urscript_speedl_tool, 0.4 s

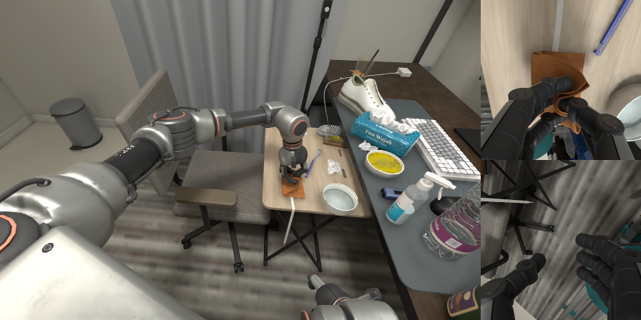R 198 645 154, -2 91 40, 40 38 -84, 36, tips 0 -28 145, 23 26 147, 0 26 147, -23 26 147. L 189 606 525, 18 98 -2, 98 -18 -11, 0, tips 0 7 145, 23 4 145, 0 -11 149, -23 4 145. Base. Head 28 45. Camera 1312, 0 71 71, 100 0 0

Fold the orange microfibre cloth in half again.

speedl(in_tool([0.000, 0.000, 0.000, 0.00, 0.00, 0.00]), a=5) # right
rq_move(182) # right
set_thumb([0.000, 0.000, 0.000]) # right
set_index([0.000, 0.000, 0.000]) # right
set_middle([0.000, 0.000, 0.000]) # right
set_ring([0.000, 0.000, 0.000]) # right
speedl(in_tool([0.000, 0.024, 0.030, 0.07, -0.01, 0.00]), a=5) # left
rq_move(255) # left
set_thumb([0.000, 0.000, 0.000]) # left
set_index([0.000, 0.000, 0.000]) # left
set_middle([0.000, 0.000, 0.000]) # left
set_ring([0.000, 0.000, 0.000]) # left
set_base([0.000, 0.000, 0.000])
set_head([0.00, 0.00])
